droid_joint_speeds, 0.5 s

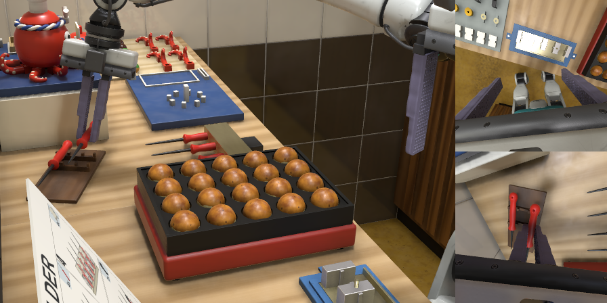R joints -35 106 11 53 -52 66 -80, 432 -706 73, 29 3 -96, -66 73 -18, 14. L joints 124 12 -91 91 123 -95 80, 372 -3 256, 0 0 -100, 0 -100 0, 128. Torso joints 330. Base. Camera 998 277 571, -62 -66 -43, -73 68 1

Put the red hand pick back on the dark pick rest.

[-0.46, 0.04, 0.16, -0.13, 0.24, -0.16, -0.14, 1.00, 0.00, 0.00, 0.00, 0.00, 0.00, 0.00, 0.00, 0.00, 0.000, 0.000, 0.000, 0.000]
